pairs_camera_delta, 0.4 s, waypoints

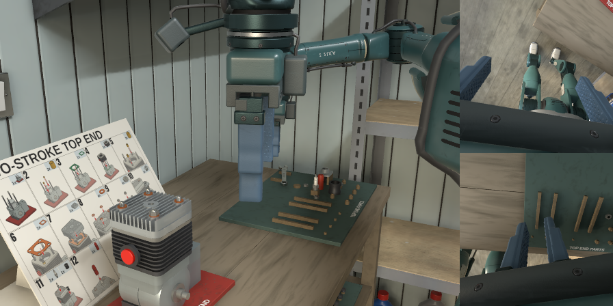R 104 -8 1120, 0 96 28, 16 -28 95, 21. L 29 15 491, 0 96 29, 17 -29 94, 110. Base. Camera 516, 0 -96 -29

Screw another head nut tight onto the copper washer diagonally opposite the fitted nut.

R: position x=+109 y=+13 z=+127 rotation rx=+0.5 ry=-20.7 rz=-6.3 grip=+3 | L: position x=+0 y=+0 z=+0 rotation rx=-0.1 ry=+0.0 rz=+0.0 | base forward=+0 left=+0 turn_left=+0.0
